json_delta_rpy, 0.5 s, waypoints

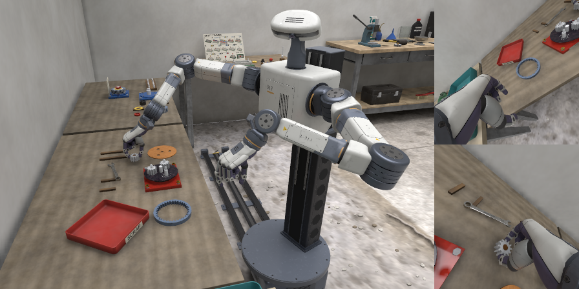R 614 -370 41, 0 0 -100, 92 -40 0, 19, tips 15 23 124, 15 68 125, 6 45 63, -10 42 56, -22 41 51. L 502 202 163, 0 0 -100, -94 34 0, 33, tips 15 -14 124, 15 -79 125, 6 -44 74, -9 -40 66, -21 -39 59. Base. Camera 1007 895 705, -49 -75 -44, -83 55 -1

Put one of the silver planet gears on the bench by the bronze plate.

{"right": {"position": {"x": -0.5, "y": 1.0, "z": -16.4}, "rotation": {"roll": 0.0, "pitch": -0.1, "yaw": 0.0}, "grip": 0.03, "thumb": {"thumb_x": 1.2, "thumb_y": 16.6, "thumb_z": -4.5}, "index": {"index_x": 2.6, "index_y": -17.6, "index_z": -4.8}, "middle": {"middle_x": 0.0, "middle_y": -0.8, "middle_z": 0.5}, "ring": {"ring_x": -0.5, "ring_y": -0.5, "ring_z": 0.6}, "little": {"little_x": 0.4, "little_y": 0.0, "little_z": -0.1}}, "left": {"position": {"x": -0.5, "y": 0.0, "z": -0.1}, "grip": 0.35, "thumb": {"thumb_x": 0.4, "thumb_y": 0.5, "thumb_z": -0.1}, "index": {"index_x": -0.2, "index_y": 0.3, "index_z": 0.0}, "middle": {"middle_x": 0.0, "middle_y": -0.3, "middle_z": 0.0}, "ring": {"ring_x": 0.0, "ring_y": 0.0, "ring_z": 0.1}, "little": {"little_x": 0.5, "little_y": -0.4, "little_z": -0.2}}, "base": {"forward": 0.0, "left": 0.1, "turn_left": 0.0}}
